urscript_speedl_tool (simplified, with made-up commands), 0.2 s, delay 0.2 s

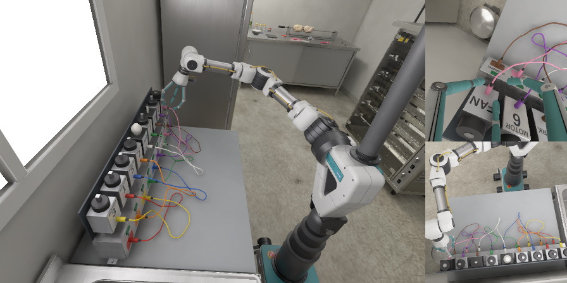R -181 590 1063, -35 94 2, -7 -1 -100, 53, tips 0 -34 199, 28 16 199, -28 16 200. Base. Camera 781, 6 61 79, 100 -9 0

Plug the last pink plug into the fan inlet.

speedl(in_tool([0.125, 0.092, -0.135, -0.01, -0.11, -0.04]), a=5)
rq_move(150)
set_thumb([0.000, 0.000, 0.000])
set_index([0.000, 0.000, 0.000])
set_middle([0.000, 0.000, 0.000])
set_base([0.000, 0.000, 0.00])
